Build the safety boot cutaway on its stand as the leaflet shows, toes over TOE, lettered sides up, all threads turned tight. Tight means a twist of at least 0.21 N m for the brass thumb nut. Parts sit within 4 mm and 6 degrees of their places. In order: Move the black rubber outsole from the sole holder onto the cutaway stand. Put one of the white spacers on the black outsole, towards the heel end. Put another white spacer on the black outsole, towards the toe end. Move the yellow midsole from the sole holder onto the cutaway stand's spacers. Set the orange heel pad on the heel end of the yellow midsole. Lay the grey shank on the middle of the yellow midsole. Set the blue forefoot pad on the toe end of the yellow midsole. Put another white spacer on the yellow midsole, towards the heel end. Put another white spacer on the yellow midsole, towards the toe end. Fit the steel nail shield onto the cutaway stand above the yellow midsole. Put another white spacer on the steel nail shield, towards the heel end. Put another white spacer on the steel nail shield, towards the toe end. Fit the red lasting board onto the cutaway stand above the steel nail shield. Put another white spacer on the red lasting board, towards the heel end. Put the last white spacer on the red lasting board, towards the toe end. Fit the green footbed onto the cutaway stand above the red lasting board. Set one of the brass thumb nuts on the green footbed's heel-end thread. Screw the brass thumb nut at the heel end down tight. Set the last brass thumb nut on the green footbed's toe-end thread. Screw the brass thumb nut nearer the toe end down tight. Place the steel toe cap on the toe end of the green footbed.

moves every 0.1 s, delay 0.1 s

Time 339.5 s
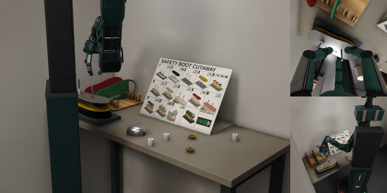C516 R446598702497600496566499425038t500473652i524514653m476514652e469572636

R559510474496518500500
R558509472497518500500
R558508470497519500500
R558508469497520499500
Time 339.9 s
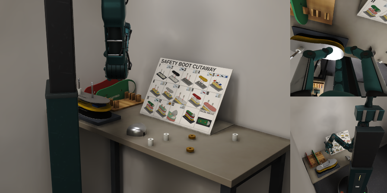C516 R470602691494600492545496411038t500473652i524514653m476514652e477576624

R557508468497521499500
R556508468497521499500
R556509467497522498500
R556509466497522497500
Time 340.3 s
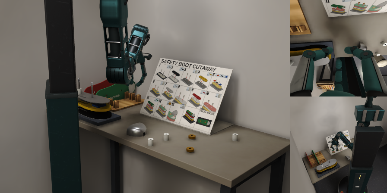C516 R493605678491599491517493402038t500473652i524514653m476514652e480578613

R556510466497522497500
R555510466497522498500
R555511465497523498500
R555512464497523497500
